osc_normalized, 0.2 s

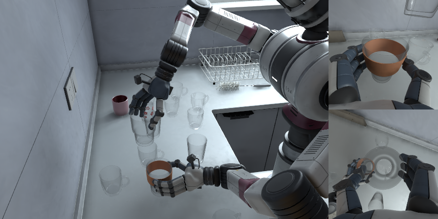R 651 -4 254, 48 23 -85, 44 -90 1, 80, tips 0 -49 145, 23 45 147, 0 48 147, -23 44 147. L 609 94 73, 93 -33 -17, -34 -94 0, 80, tips 0 50 145, 23 -48 147, 0 -47 147, -23 -42 147. Camera 679 761 764, -11 -84 -53, -99 14 -2

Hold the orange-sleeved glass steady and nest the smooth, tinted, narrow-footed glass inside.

[-0.110, 0.256, 0.026, 0.011, 0.002, 0.058, -0.02, 0.000, 0.000, 0.000, 0.000, 0.000, 0.000, 0.000, 0.000, 0.000, 0.000, 0.000, 0.000, 0.000, 0.000, 0.000, 0.000, 0.000, 0.000, -0.04, 0.000, 0.000, 0.000, 0.000, 0.000, 0.000, 0.000, 0.000, 0.000, 0.000, 0.000, 0.000]
